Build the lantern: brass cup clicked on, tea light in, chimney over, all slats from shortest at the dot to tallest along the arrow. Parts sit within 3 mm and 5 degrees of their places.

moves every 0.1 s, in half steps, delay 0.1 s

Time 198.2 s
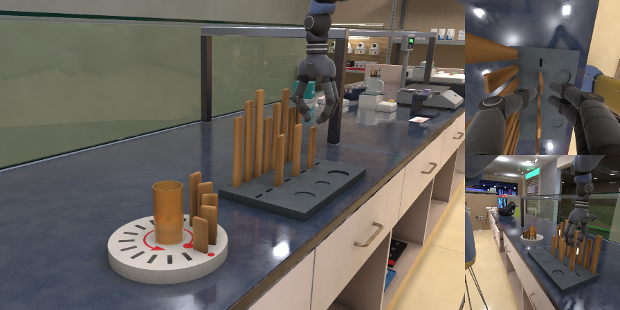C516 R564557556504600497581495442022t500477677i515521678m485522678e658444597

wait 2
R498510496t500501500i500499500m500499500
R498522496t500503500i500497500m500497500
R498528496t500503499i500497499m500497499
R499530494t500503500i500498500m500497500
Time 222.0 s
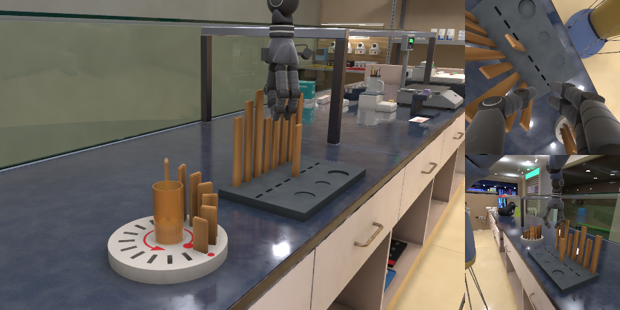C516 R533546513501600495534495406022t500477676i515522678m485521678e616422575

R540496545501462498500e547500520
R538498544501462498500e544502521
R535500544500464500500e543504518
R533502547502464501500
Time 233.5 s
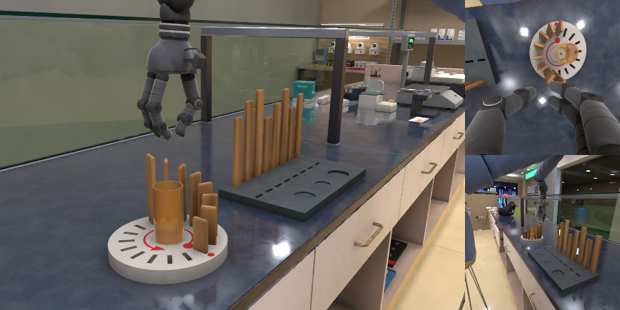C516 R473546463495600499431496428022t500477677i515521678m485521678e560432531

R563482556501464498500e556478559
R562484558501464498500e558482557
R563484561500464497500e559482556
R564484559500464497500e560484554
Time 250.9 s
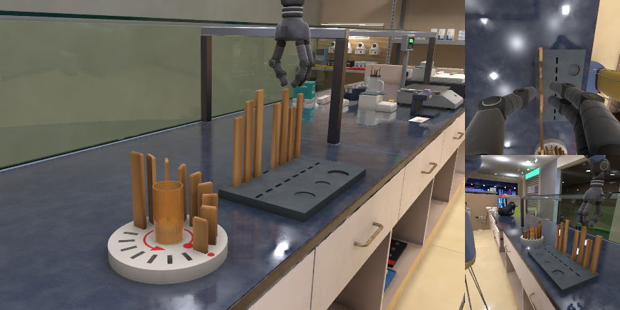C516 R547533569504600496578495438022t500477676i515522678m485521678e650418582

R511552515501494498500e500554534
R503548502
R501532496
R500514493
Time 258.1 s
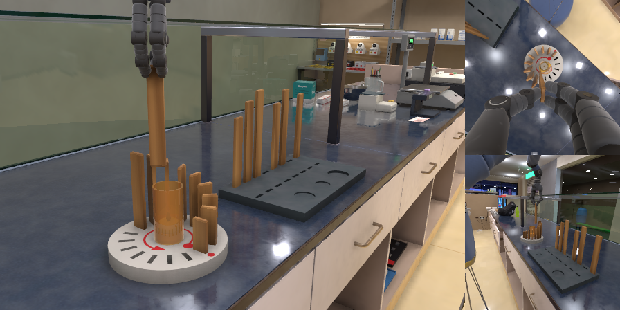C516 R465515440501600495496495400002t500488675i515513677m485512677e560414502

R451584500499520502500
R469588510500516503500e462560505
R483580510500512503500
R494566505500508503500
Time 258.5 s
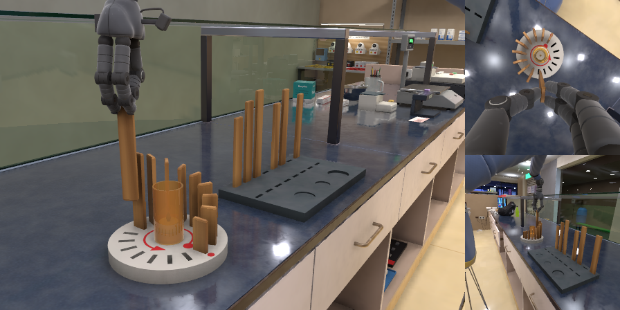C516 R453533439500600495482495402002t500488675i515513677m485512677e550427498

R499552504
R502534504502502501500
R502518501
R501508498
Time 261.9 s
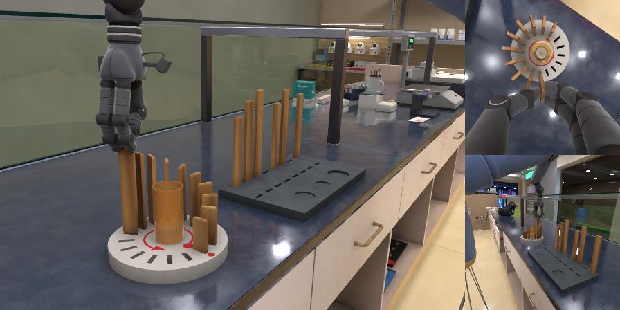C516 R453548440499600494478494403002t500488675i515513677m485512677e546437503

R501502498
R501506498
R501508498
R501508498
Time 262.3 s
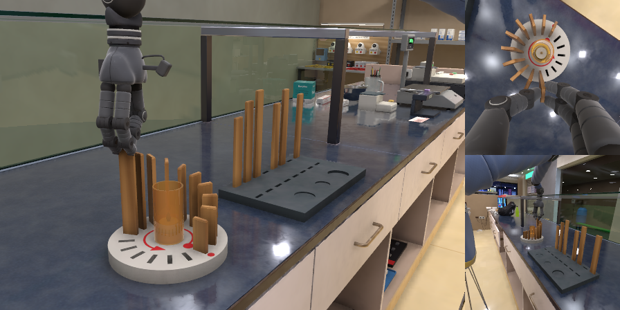C516 R453550440499600494478494403002t500488675i515513677m485512677e545438503

R501508498
R501508498
R501508498e497506498
R503508500e497506498
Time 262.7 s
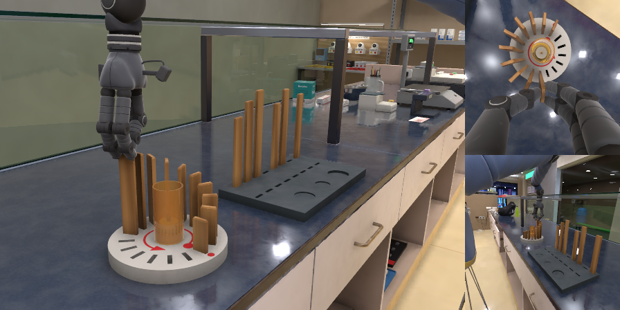C516 R453552440499600494478494403002t500488675i515513677m485512677e545439504

R502504497e497508498
R501502498
hold
hold
hold
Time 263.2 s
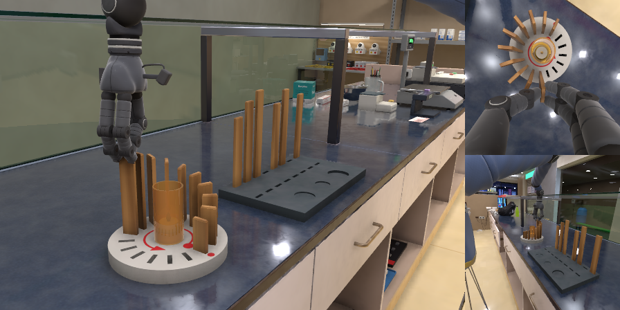C516 R453553440499600494478494403003t500488675i515513677m485512677e545439504

Rt500507497i500493497m500493497
Rt500499500i500499500m500499500
Rt500498500i500502500m500502500
Rm500502500
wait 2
R502490497
R502478497
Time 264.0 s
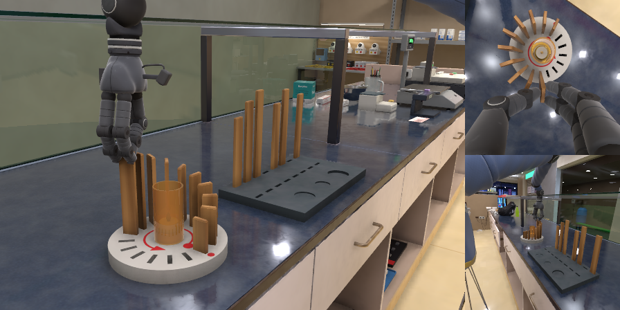C516 R453554440499600494478494403007t500485675i515515677m485515677e545439504

R504466501500498500500t500494500i500505500m500506500
R507454507500496500500t500491501i500506501
R518456523500490500500t500492501
R535470544500480500500t500496501m500503501
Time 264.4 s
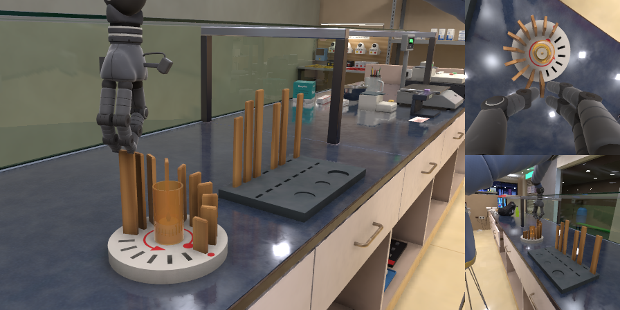C516 R453547441499600494480494402015t500481675i515518677m485518677e547435504

R549482563500472500500e535468554
R554486572500466500500i500501500e542466559
R556488573501464498500e544472560
R556490573501466498500e543476557
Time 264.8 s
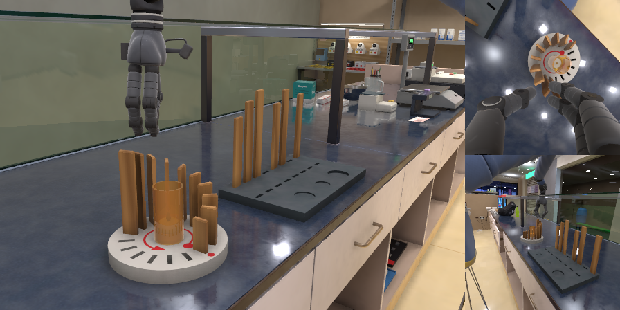C516 R463542454500600494500494400022t500477676i515521678m485521678e556427516

R556492573501466498500e547474555
R557492572501466498500e548476550
R556492571501466498500e549476549
R554492572501466498500e550476547
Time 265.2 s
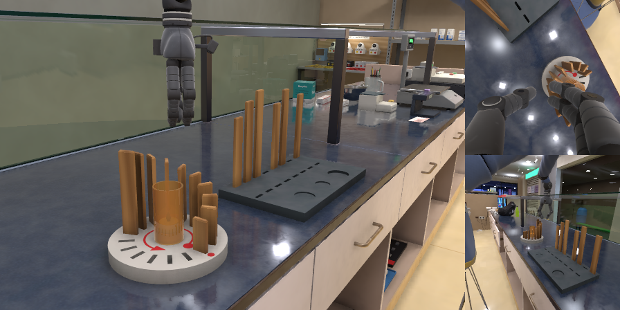C516 R476541471501600494527494404022t500477676i515521678m485521678e567421529

R556492573501466498500e551478545
R556492573502464501500e552480544
R556492573502464501500e553480542
R556492571501466498500e552480537
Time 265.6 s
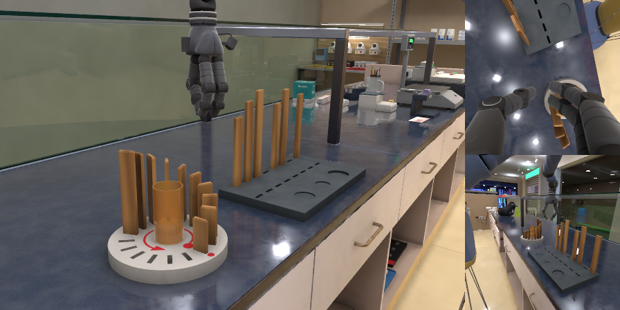C516 R488540488502600495552495415022t500477676i515521678m485521678e580415540

R556494571501466498500e552482534
R554496572503466500500e551490538
R550500564501470498500e543514554
R541504553501476498500e532522549
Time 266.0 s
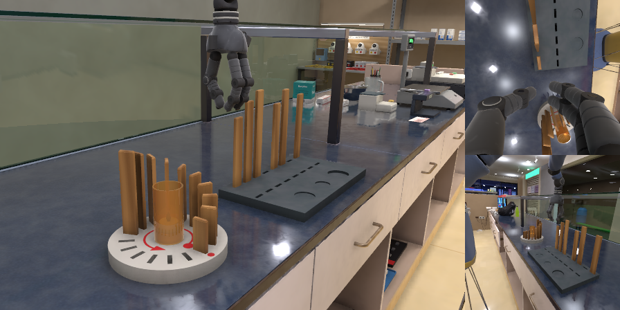C516 R500539504503600496573495432022t500477676i515521678m485521678e594411549

R526512536501484498500
R512516514501492498500
R503512500
hold
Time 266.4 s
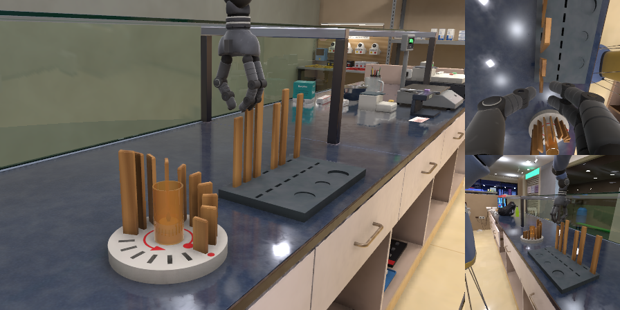C516 R507542513504600496581494442022t500477676i515521678m485521678e599414557

R501498496502500501500
hold
R501498498
hold
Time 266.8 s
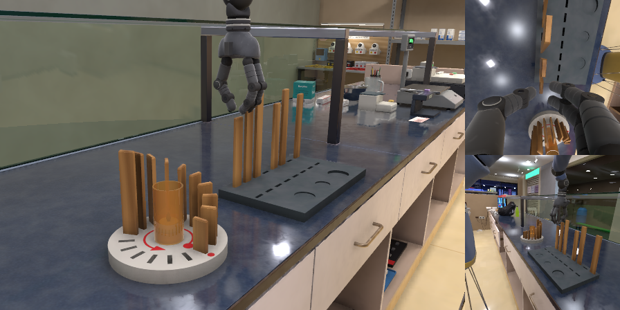C516 R507542513504600497581495442022t500477676i515521678m485521678e599414557

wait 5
R501496496
hold
hold
hold
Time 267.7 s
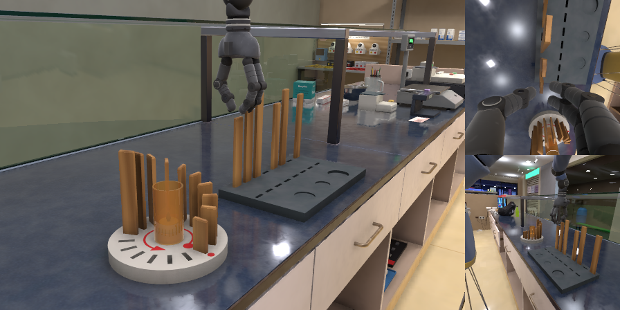C516 R507542513504600497581495442022t500477676i515521678m485521678e599414557

R501510496t500501500i500499500m500498500
R500522497t500505499i500496499m500495499
R500530497500502500500t500501500i500499500m500498500
R500528497t500506498i500494498m500495498
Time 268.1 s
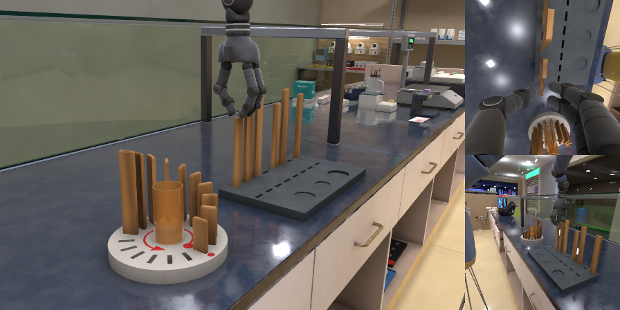C516 R507546513504600497581495442018t500479676i515520678m485519678e597416557

R502520497t500501500i500499500m500499500
R502512497t500505499i500497499m500496499
R502504497t500509497i500494498m500492498
Rt500498501i500502501m500501501
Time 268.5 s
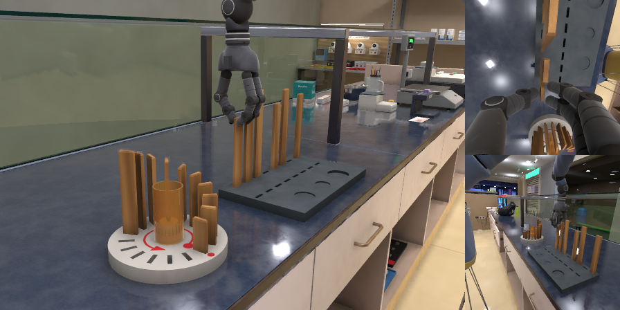C516 R507551513504600497581495441011t500483675i515517677m485516677e596419559

Rt500500502i500499501m500499501
Rt500495502i500499502m500503501
Ri500497501
Ri500496500
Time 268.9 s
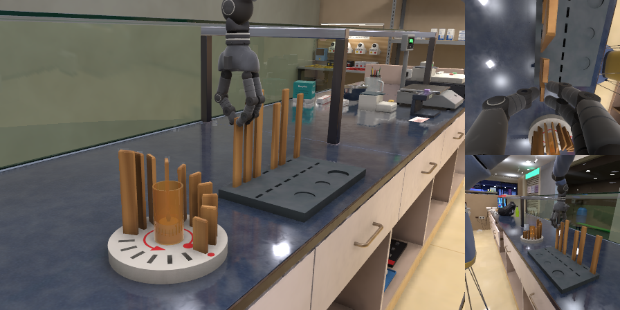C516 R507551513504600497581495441010t500482676i515515678m485515678e596419559

Ri500495500
Ri500495500
Ri500495500
Rt500503499i500498499m500498499
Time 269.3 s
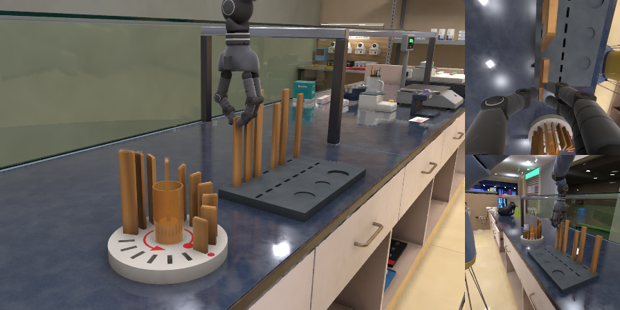C516 R507551513504600497581495441010t500481676i515510678m485517678e596419559

Rt500511496i500493496m500492497
Rt500518493i500489494m500487495
Rt500518492i500486493m500487495
R500486497t500516493i500484493
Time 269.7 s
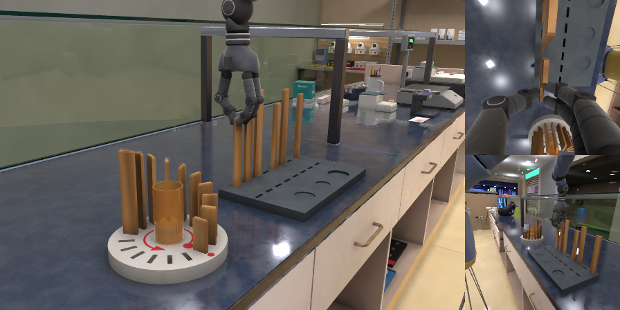C516 R507551513504600497581495441003t500485675i515510677m485511676e595419559

R500474497e505488493
R501458496e510478490
R498444489e511476488
R492442470500504500500e499480480
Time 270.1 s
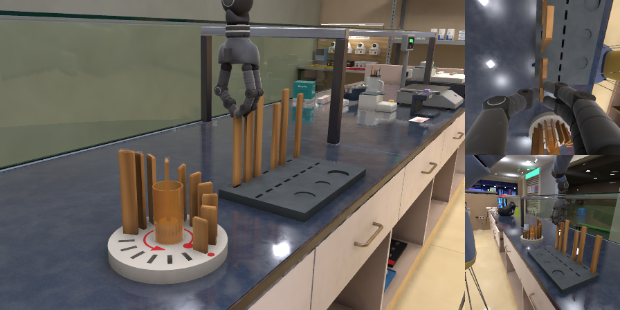C516 R506544513504600497581495441002t500485675i515509677m485511676e597416557

R481448447500510500500e485484470
R472448429500514500500e473484459
R468444417500518500500e467484453
R467444411500518500500e464484450
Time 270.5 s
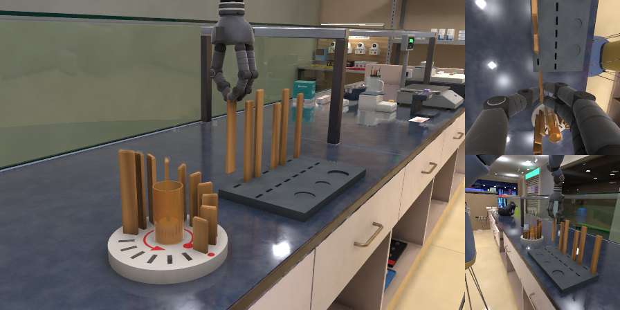C516 R501532500503600497575495435002t500485675i515509677m485511676e595411551

R468444409500518500500e462486446
R466446408498518499500e461488444
R465448410498518499500
R463448410500518500500
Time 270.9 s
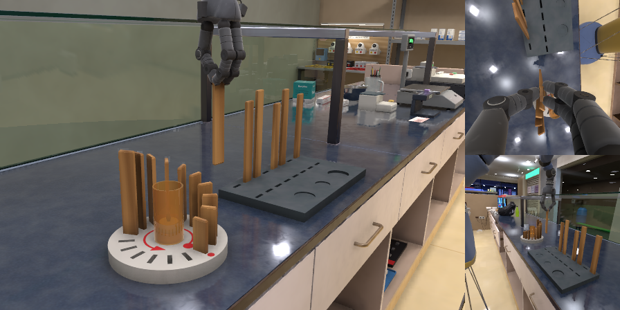C516 R494521481503600496565495424002t500485675i515509677m485511676e588406538

R464450409500518500500
R460456406499518502500e459496433
R455464407499520502500e455500427
R448478407500520500500e446510423
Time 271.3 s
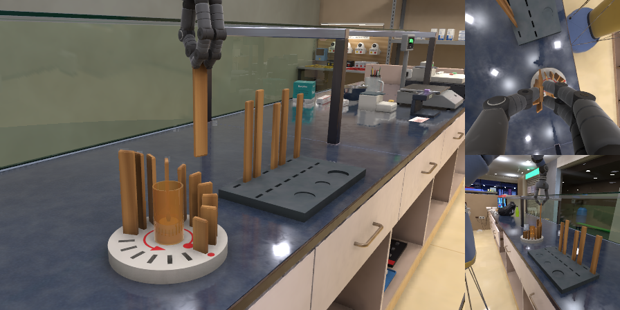C516 R484511461503600496554495416002t500485675i515509677m485511676e579404523

R441492410500518500500e440520422
R434504413499518502500i500486494m500489496e438528420
R431512420499520502500e441536420
R430526432499520502500
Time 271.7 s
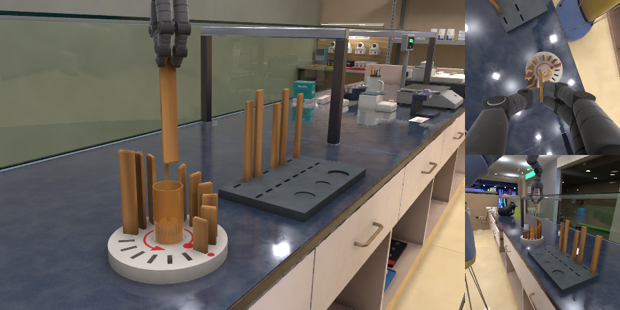C516 R470510442503600495540495409002t500485675i515509677m485511676e567407505

R432544447500520503500
R442566467500520503500
R455584484499520502500
R471586497499516502500
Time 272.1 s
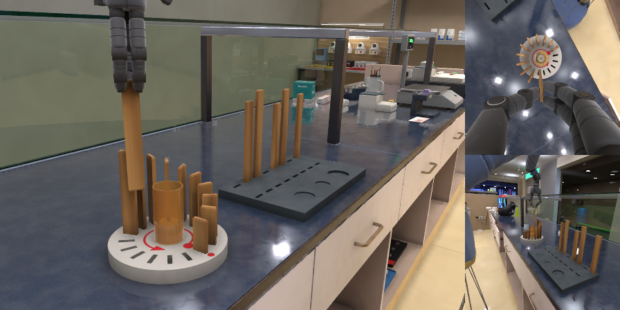C516 R456522431502600495526495403002t500485675i515509677m485511676e554418491

R483582500500512503500
R492568501500510503500e476542513
R496552502
R500532500
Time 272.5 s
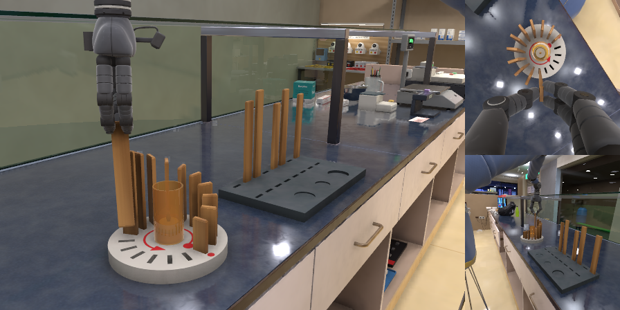C516 R452539431501600495517495402002t500485675i515509677m485511676e547430492

R503518500
R503508500500502500500
hold
hold
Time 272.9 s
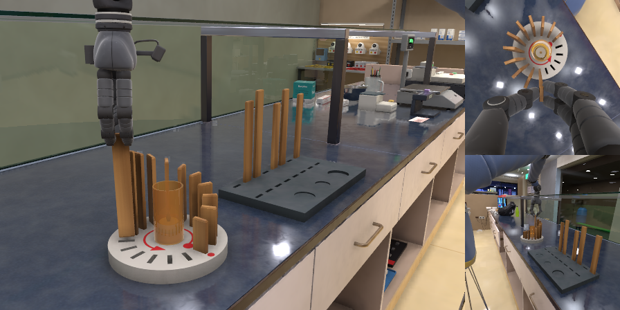C516 R452543431501600495516495401002t500485675i515509677m485511676e545433493

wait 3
R502496501
hold
R503498500
R503498500
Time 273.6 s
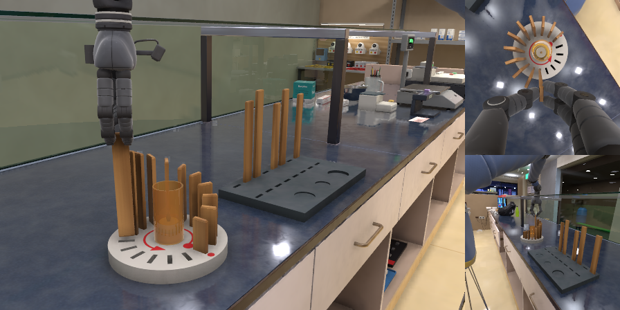C516 R452543432501600495516495401002t500485675i515509677m485511676e545433493

hold
Rt500515494m500488495
hold
hold
hold
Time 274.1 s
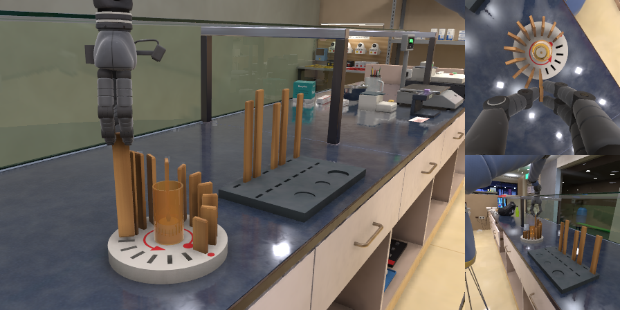C516 R452543432501600495516495401002t500485676i515509677m485510676e545433493

hold
R502500497500504503500
R503502495500506503500
R504502498500506500500
R504500498500506500500
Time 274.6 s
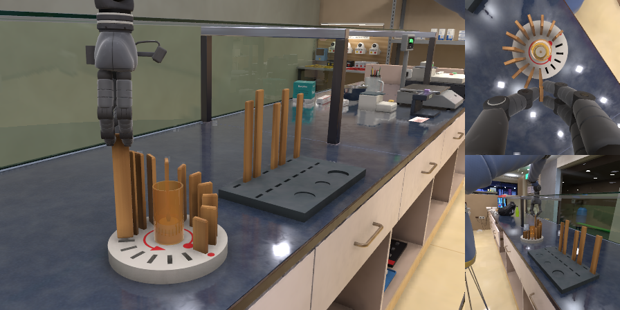C516 R452543431500600495514495401002t500485676i515509677m485510676e545433494

R502500497
R502498497502502501500
R502498497
hold
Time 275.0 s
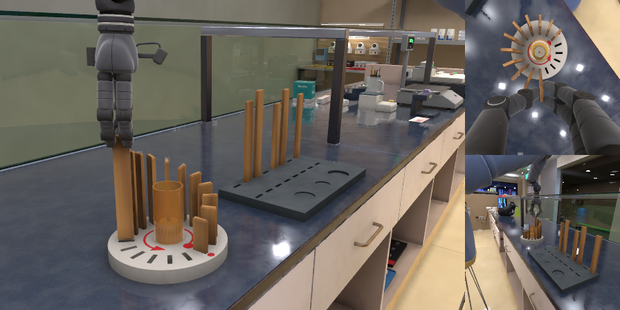C516 R452544431500600495511496401002t500485676i515509677m485510676e545434494

hold
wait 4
R502498501500502500500
R502500501
R503502500
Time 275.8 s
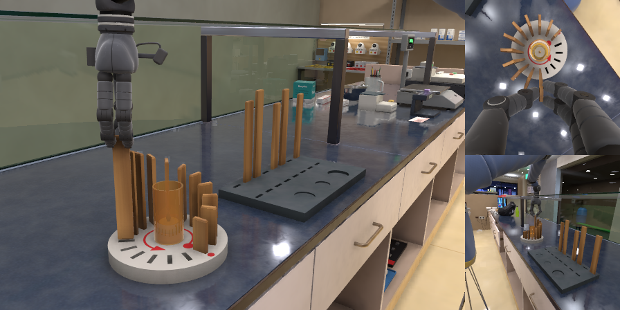C516 R452544431499600496510496401002t500485676i515509677m485510676e545434494

R504504498
R501504498
R501504498
R503504500
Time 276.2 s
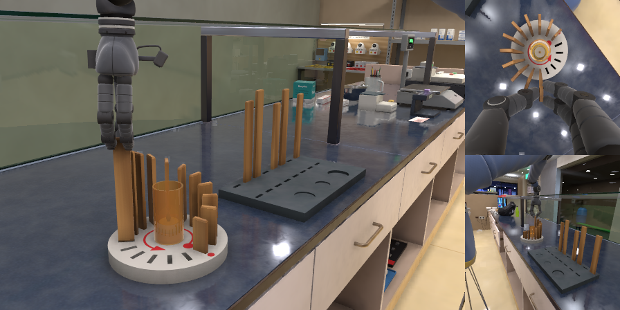C516 R452545432499600496510496401002t500485676i515509677m485510676e545435495

R503506500
R502506497
R502508497
R502508497
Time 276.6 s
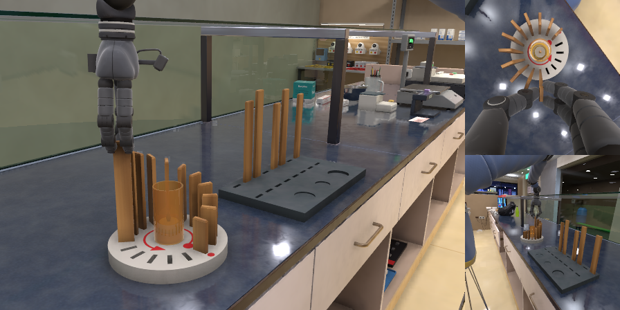C516 R452547431499600496510496401002t500485676i515509677m485510676e544436495

R500508497i500487494m500488494
R500508497
R501506498
R503504500
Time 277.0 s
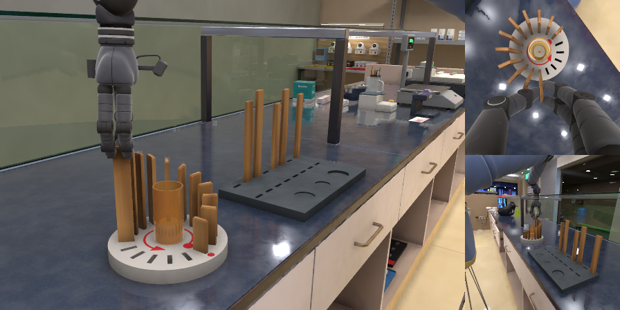C516 R452549431500600496510496401002t500485676i515509677m485510676e543437495

R503502500
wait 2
Rt500511496i500490496m500491496
Rt500504499i500497499m500497499
Rt500499500i500501500m500501500
Rt500498500i500502500m500502500
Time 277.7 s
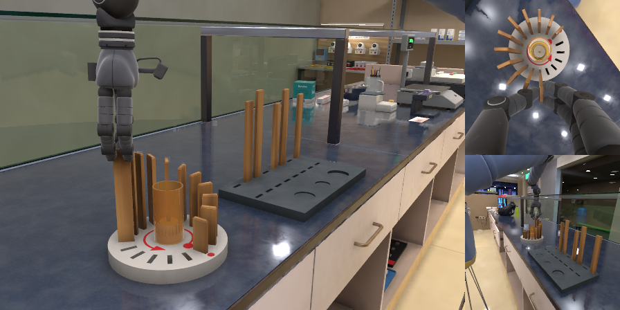C516 R452550431499600496510496401005t500483676i515510678m485512676e543438495

Rt500498500i500502500m500502500
hold
R501496498
R501484498
R503470500t500497500i500508500m500505501
R508454506t500496500i500510500m500507501
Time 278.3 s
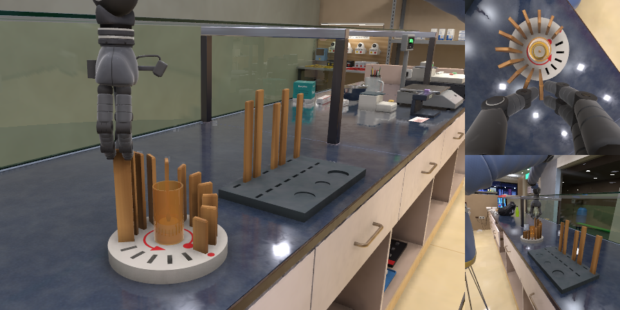C516 R452548431499600496510496401008t500482676i515512678m485513676e543437495

R516446516500496500500m500507501e519466504
R533454543500490500500
R548466568500486500500t500499500
R558476582500484500500
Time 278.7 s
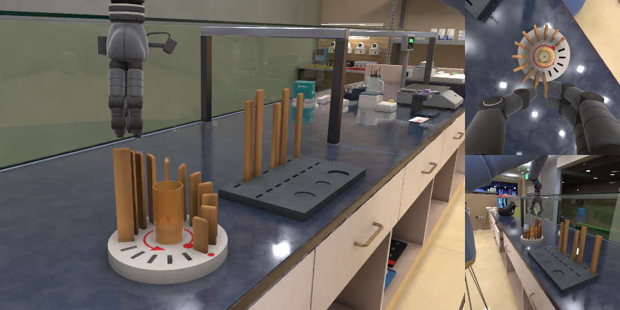C516 R457539438499600496514496401020t500478676i515521678m485520678e549429499

R560480586501484498500m500501500
R561482587501484498500e549472576
R561482584501482498500e553472574
R562482582500482497500e554476569
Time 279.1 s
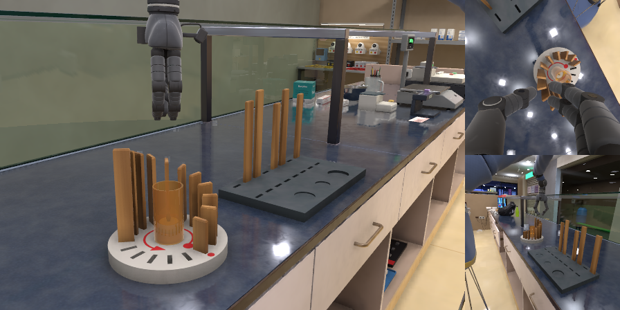C516 R470535458499600496527496404021t500478676i515521678m485521678e560422518

R561486584500484497500
R560486586501484498500
R560486586501482498500
R559484583501482498500e562480555
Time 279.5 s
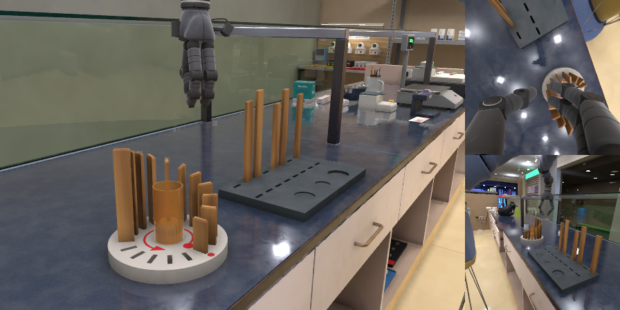C516 R484532477500600496540496408021t500478676i515521678m485521678e574417535

R559484583501484498500e562480551
R560484581501484498500e564486552
R561486584500482497500e565490550
R560486586500482497500e566490546
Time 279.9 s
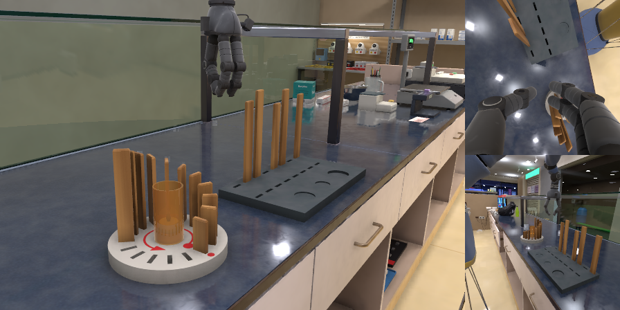C516 R497529496501600496552496414021t500478676i515521678m485521678e590413548

R559486583501484498500e565490543
R559486583503484500500e566492541
R559486583501482498500e566494539
R561490584501482498500e567496537
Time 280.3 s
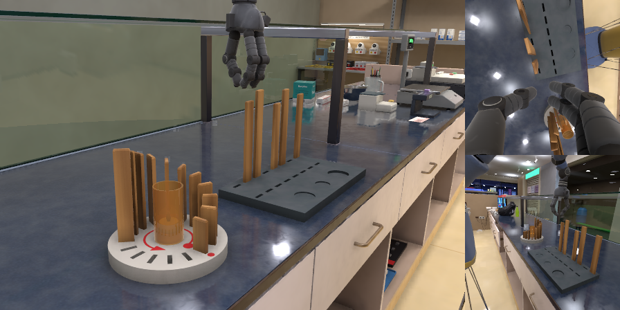C516 R511526516502600496563495422021t500478676i515521678m485521678e607410559

R561492584501482498500e566498534
R561500584501482498500e564504535
R559510583503484500500e560516540
R554524579503484500500e552544555
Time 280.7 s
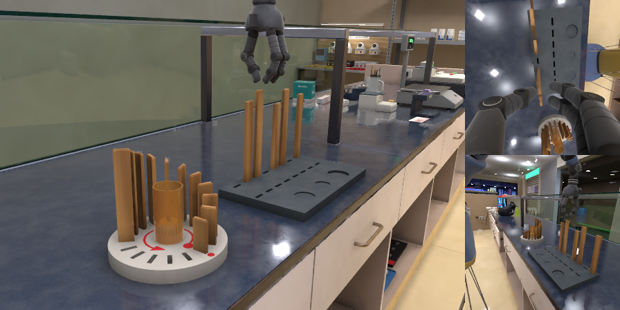C516 R524526535503600496573495432021t500478676i515521678m485521678e623410568

R551536574501484498500e542552556
R541544560501486498500
R527542541503490500500
R515532520
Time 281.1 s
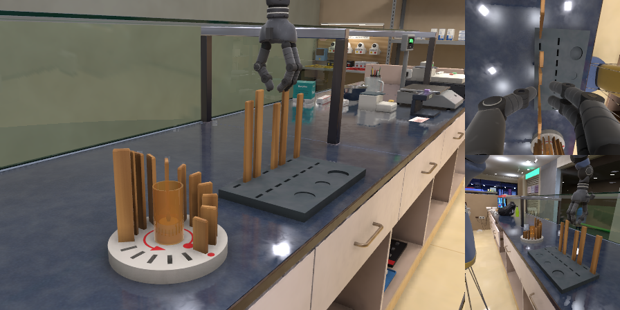C516 R534535551504600496580495441021t500478676i515521678m485521678e635418579

R507522505
R502510497
hold
hold
